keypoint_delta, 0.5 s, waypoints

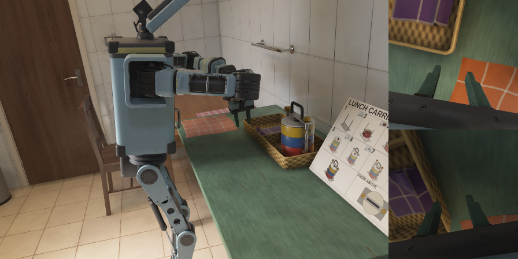R 178 534 1409, 7 99 15, -98 10 -17, 45. L 175 526 1577, 18 97 -19, -97 15 -17, 45. Base. Camera 1482, -4 36 93, 99 11 0

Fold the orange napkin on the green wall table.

R419524523474505510473491509 L408520606475495495476509494 B500500500
